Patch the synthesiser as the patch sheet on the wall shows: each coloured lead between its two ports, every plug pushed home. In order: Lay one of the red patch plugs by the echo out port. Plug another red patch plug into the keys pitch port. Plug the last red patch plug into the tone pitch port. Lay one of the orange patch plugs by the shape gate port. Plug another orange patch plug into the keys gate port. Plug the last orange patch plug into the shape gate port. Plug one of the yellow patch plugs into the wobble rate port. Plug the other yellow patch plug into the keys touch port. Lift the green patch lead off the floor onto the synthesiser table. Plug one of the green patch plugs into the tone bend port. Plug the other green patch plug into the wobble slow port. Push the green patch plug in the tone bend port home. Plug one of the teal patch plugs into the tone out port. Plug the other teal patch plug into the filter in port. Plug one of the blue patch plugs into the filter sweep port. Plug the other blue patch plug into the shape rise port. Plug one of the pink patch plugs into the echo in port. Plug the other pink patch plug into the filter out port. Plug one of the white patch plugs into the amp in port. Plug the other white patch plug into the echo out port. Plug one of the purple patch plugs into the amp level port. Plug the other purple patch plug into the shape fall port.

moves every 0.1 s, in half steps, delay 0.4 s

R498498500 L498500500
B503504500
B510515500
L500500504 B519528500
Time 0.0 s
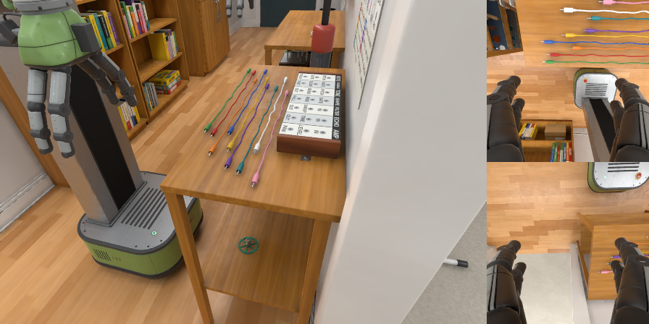C538 R444549345500600500528500596126t518426647i518574647m482574647r482426647e397508402 L499543521500600500472500404126t518574647i518426647m482426647r482574647e427507518

B525537499
B526540499
B522535500
B515523500
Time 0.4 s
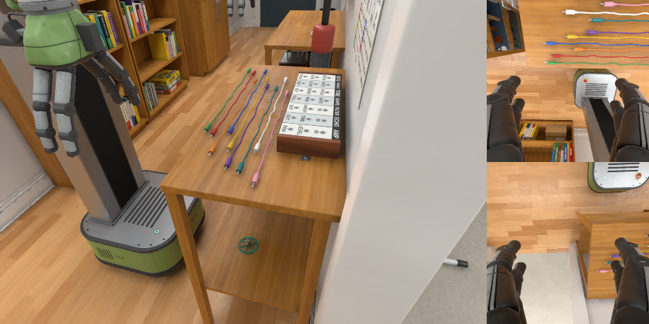C538 R446549347500600500528500596126t518426647i518574647m482574647r482426647e399508404 L502542522501600501472501404126t518574647i518426647m482426647r482574647e430507520

hold
hold
R485504488
hold
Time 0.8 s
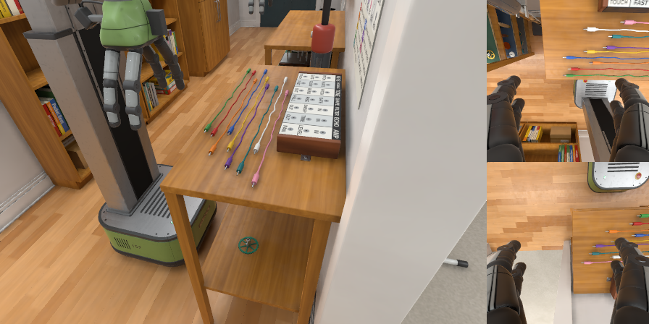C538 R464548362499600499528501596126t518426647i518574647m482574647r482426647e413508417 L519544538499600499472499404126t518574647i518426647m482426647r482574647e444507532

L509506509
hold
hold
hold
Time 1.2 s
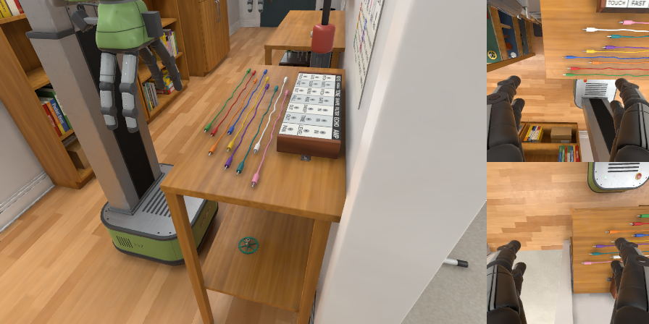C538 R460549360500600500528500596126t518426647i518574647m482574647r482426647e415508418 L516542535501600501472501404126t518574647i518426647m482426647r482574647e445507533

hold
hold
hold
hold
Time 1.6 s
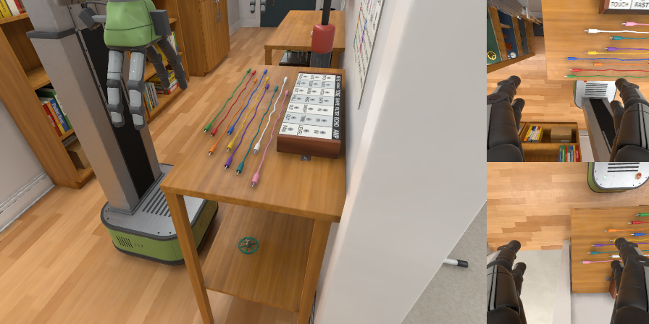C538 R463549361499600499528501596126t518426647i518574647m482574647r482426647e415508418 L519543537500600500472500404126t518574647i518426647m482426647r482574647e446507533

hold
hold
hold
hold
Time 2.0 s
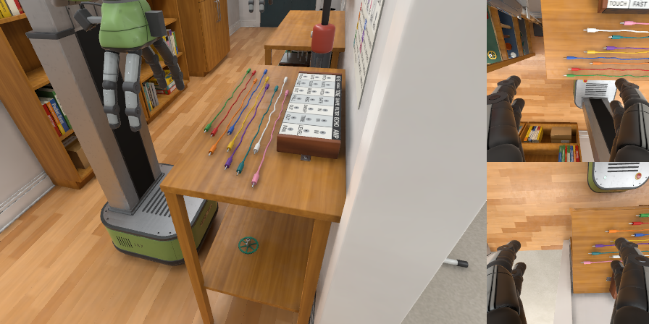C538 R462549361500600500528500596126t518426647i518574647m482574647r482426647e415508418 L518542536500600500472500404126t518574647i518426647m482426647r482574647e446507533

hold
hold
hold
hold
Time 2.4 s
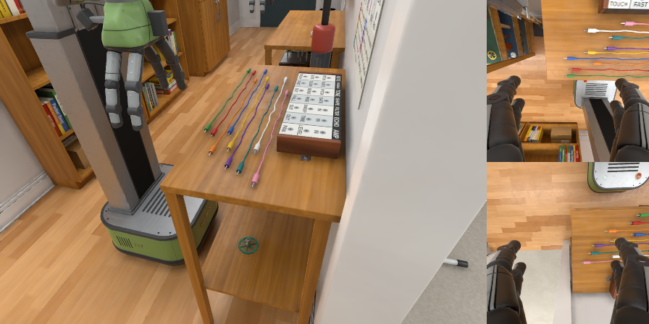C538 R462549361500600500528500596126t518426647i518574647m482574647r482426647e415508418 L518543536500600500472500404126t518574647i518426647m482426647r482574647e446507533

hold
hold
hold
hold
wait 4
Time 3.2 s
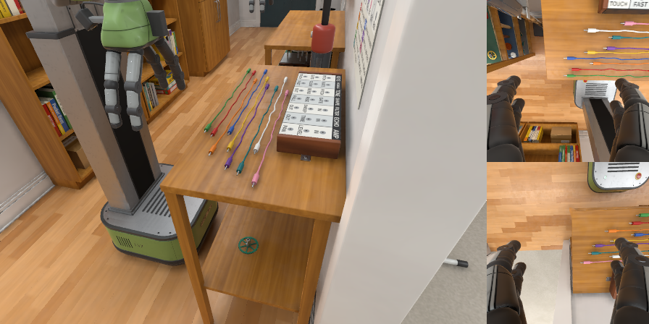C538 R462549361500600500528500596126t518426647i518574647m482574647r482426647e415508418 L518543536500600500472500404126t518574647i518426647m482426647r482574647e446507533

R506500515497492506500t500504500i500496500m500496500r500504500 L498500496502520502500t500496500i500504500m500504500r500496500
R515502531493482511500t500509500i500491500m500491500r500509500e507506513 L497500490504544502500t500490500i500510500m500510500r500490500e504498498
R523502542492476515500t500512500i500489500m500489500r500512500e510504519 L495502487504564502500t500488500i500512500m500512500r500488500
R526502550490474519500t500510500i500489500m500489500r500511500e512500521 L492504485504578504500t500490500i500511500m500511500r500489500
R528504555488470521500t500507500i500489500m500489500r500511500e515500523 L490504483507584505500t500493500i500511500m500511500r500489500
R531506559488466521500t500505500i500489500m500489500r500511500e515502525 L488504483507586505500t500495500i500511500m500511500r500489500
R531506561488466523500t500505500i500489500m500489500r500511500e517500524 L486504485507588505500t500495500i500511500m500511500r500489500
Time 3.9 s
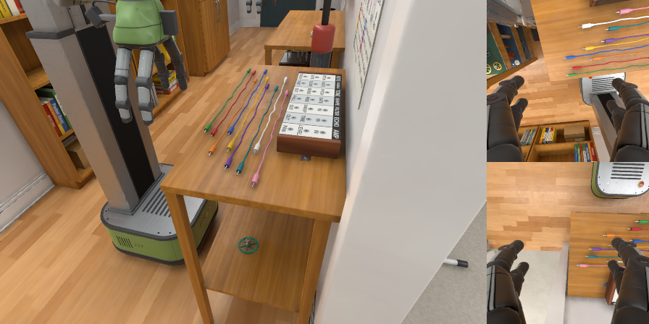C538 R465549365495600496519505598118t518433647i518567647m482567647r482433647e416508420 L518543535499600502452502412118t518567647i518433647m482433647r482567647e446507533

R529506561486464524500t500506500i500489500m500489500r500511500 L487504487507590507500t500494499i500511499m500511499r500489499
R523508560487464526500t500507500i500489496m500489496r500511496 L485508490507588509500t500493500i500511495m500511495r500489495
R516512559487462526500t500508500i500489491m500489491r500511491e511502525 L485510492507588509500t500492500i500512490m500512490r500488490e494502499
R512512557487462526500t500509499i500488485m500488485r500512485e509506525 L485512496507588511500t500491499i500513485m500513485r500487485e492498499
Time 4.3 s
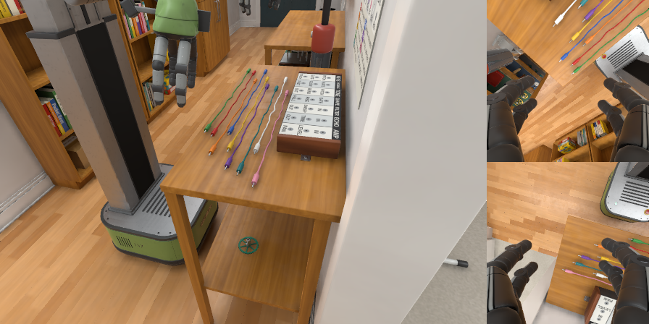C538 R471550377481597484494515599095t518443647i518554647m482554647r482447647e419508425 L516544531499600508409502459094t518557647i518447647m482447647r482553647e445508532

R508512557485462526500t500509495i500489487m500489487r500511487 L488512497507588513500t500491495i500511488m500511488r500489488
R506514556485460526500t500509492i500489492m500489492r500510492 L488512497507588513500t500491491i500510493m500510493r500490493
R504516556487460528500t500509489i500489497m500489497r500510497e503506526 L488512499507588513500t500491489i500510498m500510498r500490498e498514498
R502516556487460528500t500512488i500489499m500489499r500511499 L490510503508588515500t500488489i500512500m500512500r500488500
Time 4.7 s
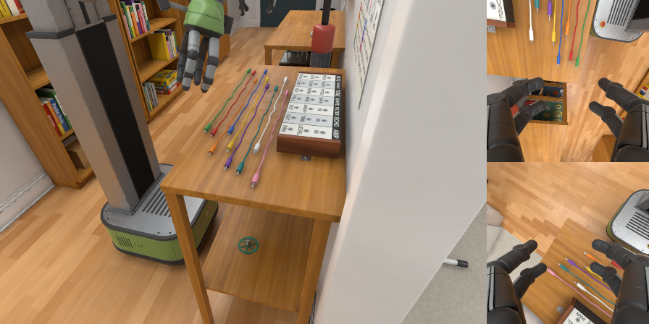C538 R476552389469589467464521591071t518451647i518539641m482539641r482462641e422508430 L513546529500599514403496524070t518548647i518462640m482462640r482538640e442510531

R502516556485460528500t500510492i500489500m500489500r500511500 L490510503508586515500t500490492i500511500m500511500r500489500
R504516556485460528500t500508495i500495500m500495500r500505500 L494510503510586517500t500492496i500505500m500505500r500495500
R504516556487462526500t500506499i500496500m500496500r500504500 L496510504510586519500t500493499i500503500m500503500r500497500
R504516552486464524500t500505500 L498508504510586521500t500492500
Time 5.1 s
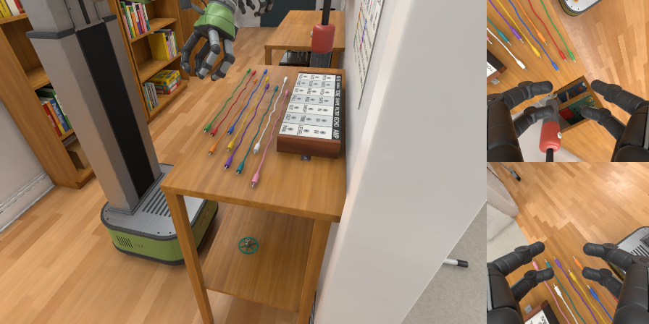C538 R477555401465577448435520573045t518464637i518525631m482525631r482474631e422508436 L511549529501598520440485578044t518535636i518475631m482475631r482525631e439513530

R501514548488466523500t500507500r500502500 L500508504512586521500t500499500e498508498
R501512544490470521500t500507500 L502510504512586521500t500496498i500509496m500509496r500491496e496506498
R502510536492474517500t500506500 L504510502511586523500t500497500i500501500m500501500r500499500e498504498
R500506520495486509500t500501499i500498499m500498499r500502499 L506512499513584525500t500496499i500502499m500502499r500498499e500502498
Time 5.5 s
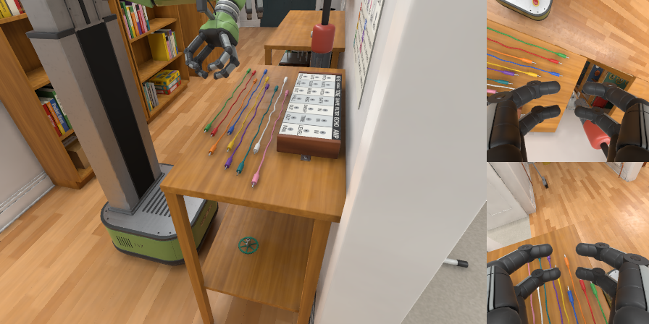C538 R479558412469563429413511548027t518475631i518517631m482517631r482482631e423509442 L510551530503597525501475597025t518524631i518483631m482483631r482517631e438517530

R499502506498496502500t500503498i500493497m500493497r500507497 L508514499513584525500t500492498i500506497m500506497r500494497e500500498
Rt500501500i500499500m500499500r500501500 L510514497513584527500t500497500i500497501m500497501r500503501e500500498
Rt500504499i500496499m500496499r500504499 L511516495515584527500e504506496
Rt500500501i500504502m500504502r500496502 L511516493515582527500
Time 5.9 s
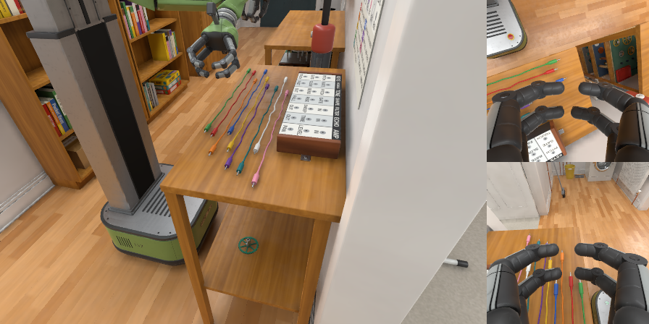C538 R480561421476553419404500528018t518482631i518516630m482516630r482484630e424509446 L512553531505595532563473573016t518519630i518487629m482487629r482513629e438518530

Rr500497501 L509516493513578525500
Rt500499501 L509514493510566521500
L505512493510550517500
L504504496505528510500
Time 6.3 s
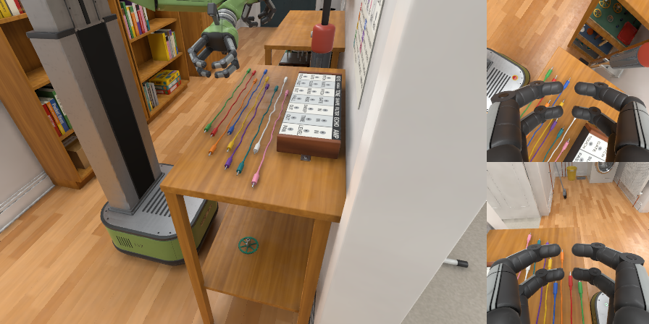C538 R480561421477553418404500528012t518485630i518512629m482512629r482488629e424509447 L514557531508592538597484518014t518516630i518485630m482485630r482515630e438519529

L500500498502510502500
hold
hold
hold
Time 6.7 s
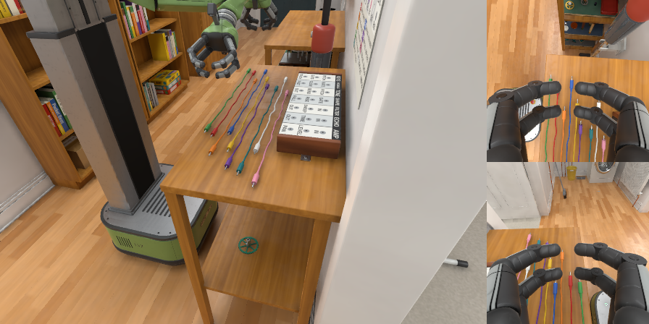C538 R480561421477553419404500528016t518484631i518516631m482516631r482484630e424509447 L517560529511591541597500474016t518516630i518484630m482484630r482516630e439523528

hold
L498498500
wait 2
R498502500 L496502500
R498514500e500516500 L496514500e500518500
R498530500e500534500 L498530500e502534500
R498544500e500546500 L500544500e502544500
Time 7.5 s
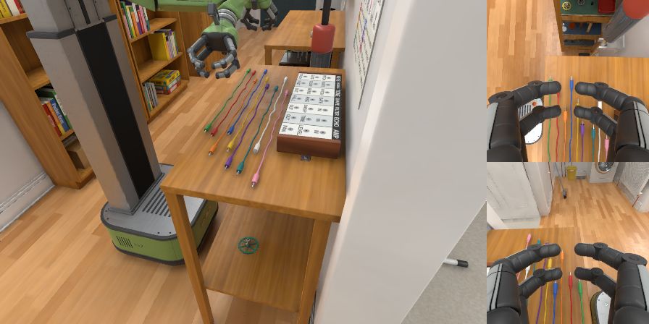C538 R480561421477553419404500528016t518484631i518516631m482516631r482484630e424509447 L517560529512590541596500472016t518516630i518484630m482484630r482516630e439524528

R498552500e500550500 L500552498e500548500
R498556498e500552500 L498554498e498550500
R498548498e500548500 L496546500e500548500
R498542500e500544500 L496542500e500546500
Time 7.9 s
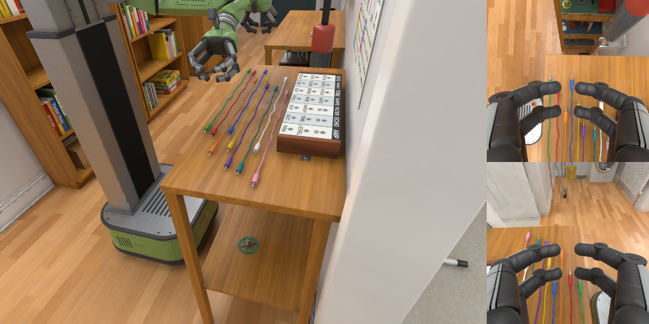C538 R480565421477553419404500528016t518484631i518516631m482516631r482484630e424513447 L516564529512590541596500472016t518516630i518484630m482484630r482516630e439527528

R498540500e500544500 L498542500e502544500
R498534500e500538500 L498534500e502540500
R498520500e500524500 L498518500e504528500
R498506500
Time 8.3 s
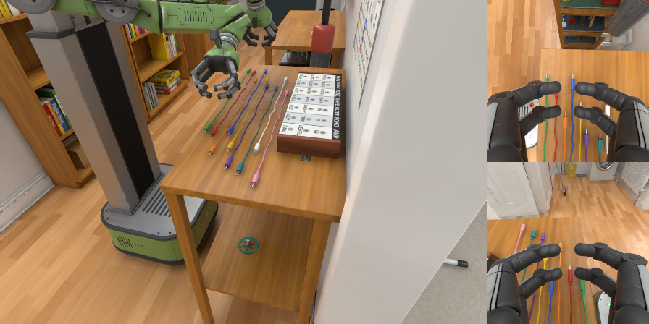C538 R480576421476553419404500528016t518484631i518516631m482516631r482484630e424523447 L517575529512590541596500472016t518516630i518484630m482484630r482516630e439538528

hold
hold
hold
hold
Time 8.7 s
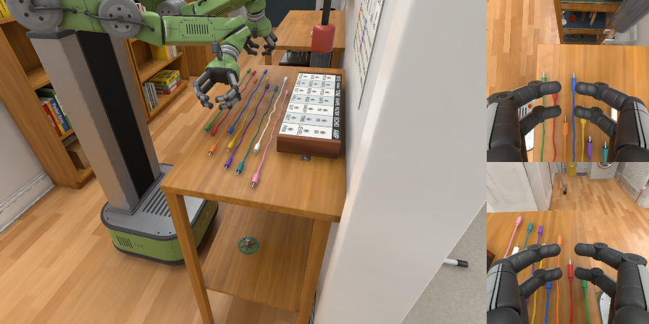C538 R480583421477553419404500528016t518484631i518516631m482516631r482484630e424531447 L517582529512590541596500472016t518516630i518484630m482484630r482516630e439546528

R498518498502500504500
R498536498503498506500
R498546498501498506500
R496550498501498506500
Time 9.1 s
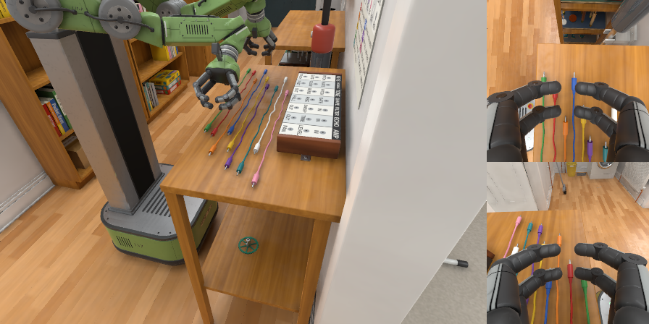C538 R480583421477553419404500528016t518484631i518516631m482516631r482484630e424531447 L516582529512590541596500472016t518516630i518484630m482484630r482516630e439546528

R498544500
R498532500
R498522500
R498514500
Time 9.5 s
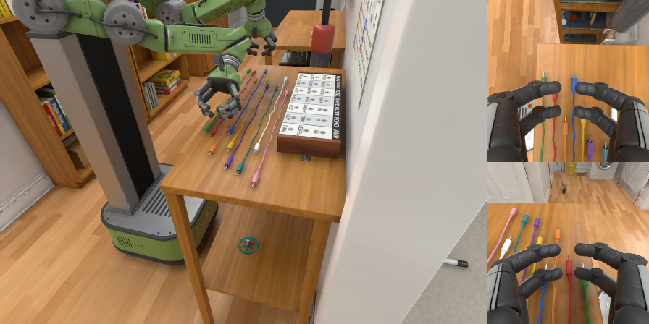C538 R480591421475553419404496527016t518484631i518516631m482516631r482484630e425535447 L517582529512590541596500472016t518516630i518484630m482484630r482516630e439546528

R496510500
R496510498
Rr500497502
R496508498500500504500r500496503
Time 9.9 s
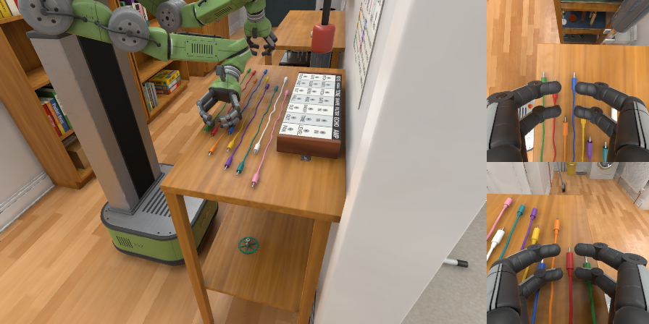C538 R480597421475553419404496527016t518484631i518516631m482516631r482486630e427539448 L516582529512590541596500472016t518516630i518484630m482484630r482516630e439546528

Rr500495503
Rr500494503
Rr500493503
Rt500494500i500506500m500506500r500486503
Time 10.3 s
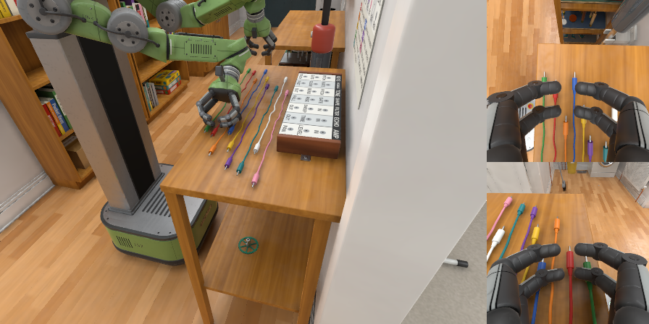C538 R480597421476553419404497527016t518484631i518516631m482516630r482487629e426540447 L516582529512590541596500472016t518516630i518484630m482484630r482516630e439546528

R496508498t500488501i500511500m500514500r500479502
Rt500485500i500515500m500520500r500472501
R494508499m500520500r500482499
Rm500517500
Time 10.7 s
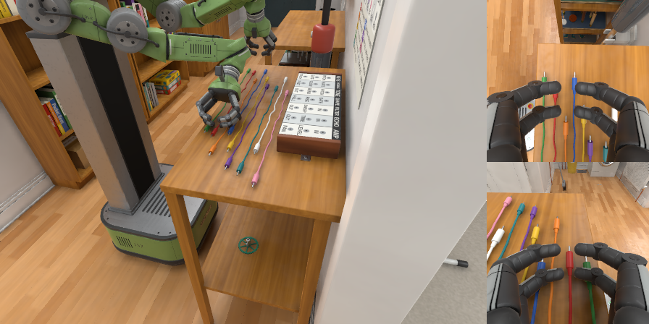C538 R480597421476554419404497526016t518484631i518516631m482516630r482487630e426540447 L516582529512590541596500472016t518516630i518484630m482484630r482516630e439546528

R490506501r500501499
R490504501m500509502r500504500
Rm500505502r500506500
R494502499m500502503r500505500
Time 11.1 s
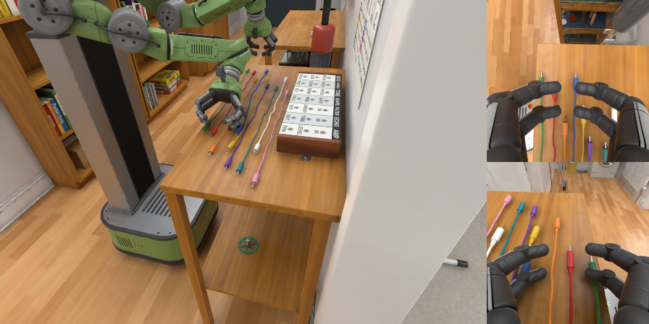C538 R480598421475554419404495526046t518469631i518530631m482531628r482462631e426540447 L517582529512590541596500472016t518516630i518484630m482484630r482516630e439546528

R492502499m500499503
Rm500494501r500502500
R496500500m500492500
R496492500m500493499
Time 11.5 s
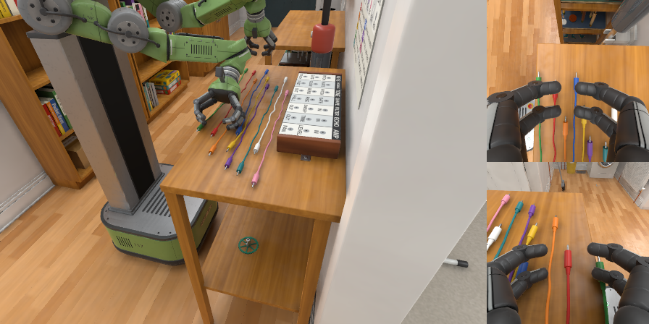C538 R479598421475553419404494527048t518468631i518532631m482540629r482465631e426540447 L516582529512590541596500472016t518516630i518484630m482484630r482516630e439546528

R496482500r500501500
R498482500
hold
hold
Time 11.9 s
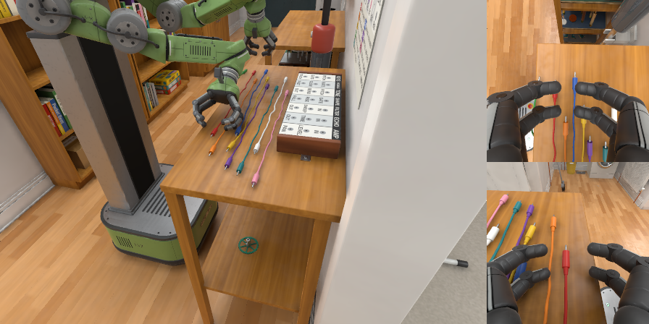C538 R478599421475553419404495527048t518468631i518532631m482535631r482468631e425540447 L516582529512590541596500472016t518516630i518484630m482484630r482516630e439546528

hold
hold
hold
hold
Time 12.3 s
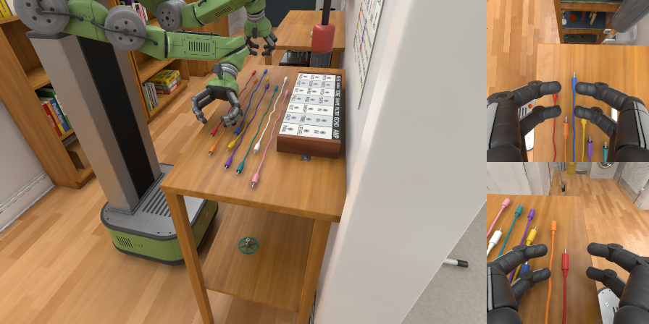C538 R478596421475553419404495526048t518468631i518532631m482532631r482468631e425538447 L516582529512590541596500472016t518516630i518484630m482484630r482516630e439546528

hold
hold
hold
hold
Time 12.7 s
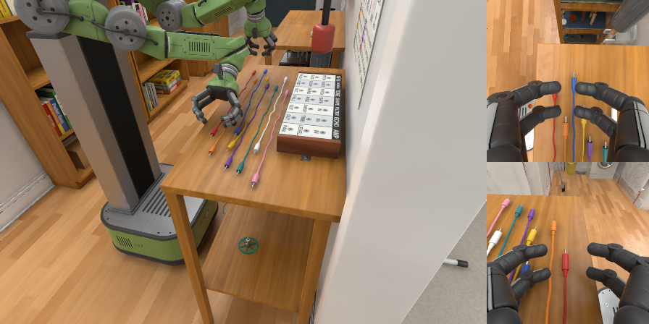C538 R478596421475553419404495527048t518468631i518532631m482532631r482468631e425538447 L516582529512590541596500472016t518516630i518484630m482484630r482516630e439546528

hold
hold
hold
hold
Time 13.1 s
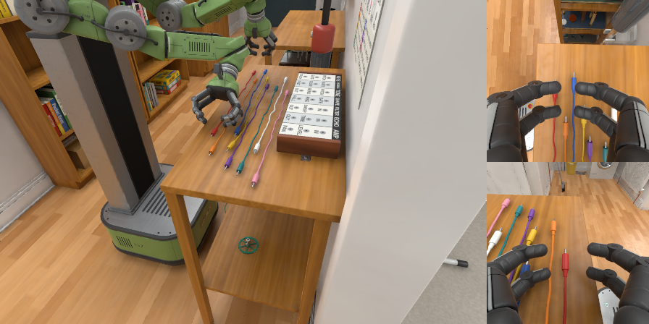C538 R478596421475553419404495527048t518468631i518532631m482532631r482468631e425538447 L516582529512590541596500472016t518516630i518484630m482484630r482516630e439546528

hold
hold
hold
hold
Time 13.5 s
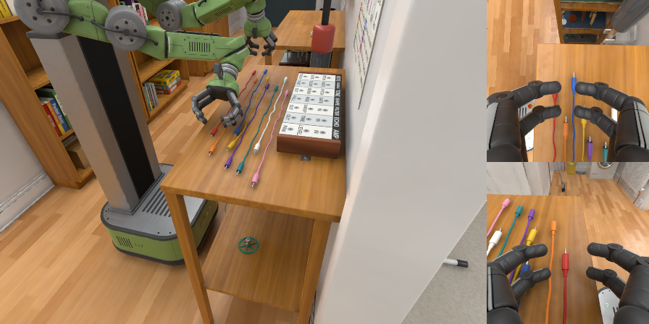C538 R478596421475553419404495527048t518468631i518532631m482532631r482468631e425538447 L516582529512590541596500472016t518516630i518484630m482484630r482516630e439546528

hold
hold
Rt500501500i500498500m500498500r500502500
Rt500507500i500493500m500492500r500507500
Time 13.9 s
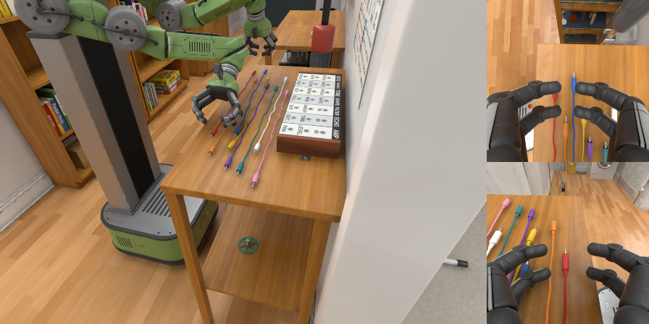C538 R478596421475553419404495527048t518468631i518532631m482532631r482468631e425538447 L516582529512590541596500472016t518516630i518484630m482484630r482516630e439546528

Rt500511500i500488500m500488500r500512500
Rt500510500i500488500m500488500r500512500
Rt500508500i500492500r500507500
Rt500502498i500495497m500495497r500505497
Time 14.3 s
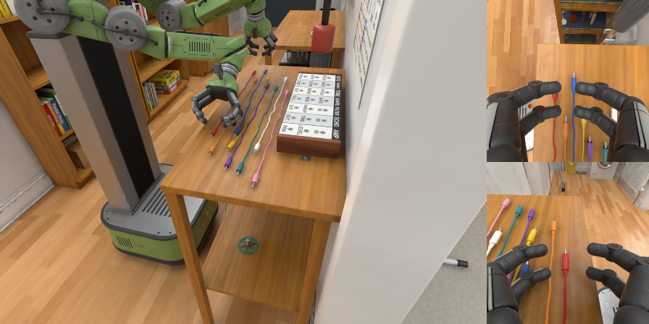C538 R478596421475553419404495527047t518468631i518531631m482531631r482469631e425538447 L516582529512590541596500472016t518516630i518484630m482484630r482516630e439546528

Rt500495500i500499500m500499500r500501500
Rt500499500i500497500m500497500r500503500
Rt500503501
Rt500506500
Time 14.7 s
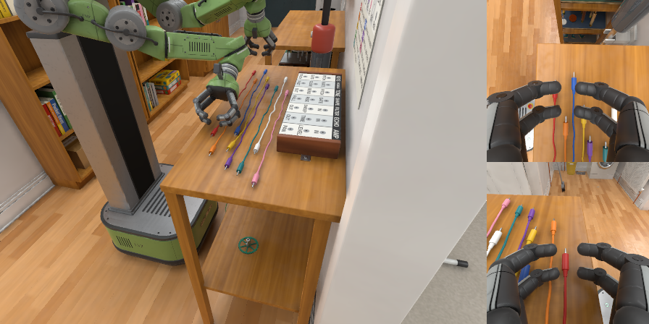C538 R478596421475553419404495527023t518480631i518519631m482519631r482481631e425538447 L516582529512590541596500472016t518516630i518484630m482484630r482516630e439546528

Rt500505499i500495498m500495498r500505498
Rt500510495i500485492m500486492r500515492
Rt500499500i500500501m500500501r500500501
R498504500499500494500t500499502i500505503m500504503
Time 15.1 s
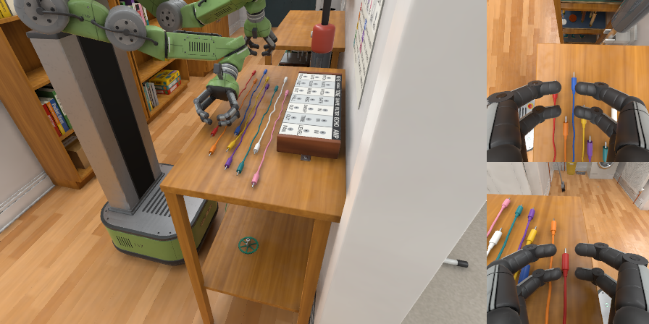C538 R478596421475553419404495527020t518480631i518516630m482516630r482484630e425538447 L516582529512590541596500472016t518516630i518484630m482484630r482516630e439546528

R498512500496500484500
R498516500494500481500i500504501
R500516498494500481500r500498500
R500512500496500486500m500501500r500499500
